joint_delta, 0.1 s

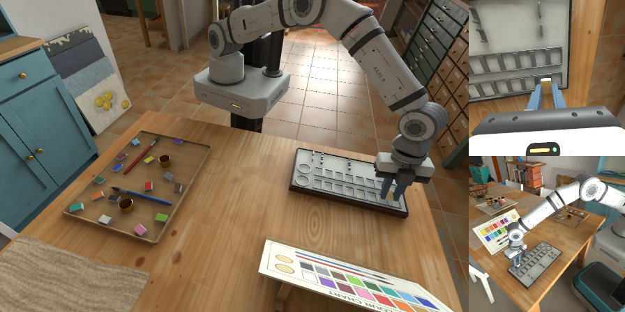R joints -69 59 63 0 49 56, 314 682 55, 5 14 -99, -24 96 13, 19. Torso joints 454. Camera 866 519 574, -62 -36 -70, -52 86 1

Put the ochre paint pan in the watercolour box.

R503507503503493495498
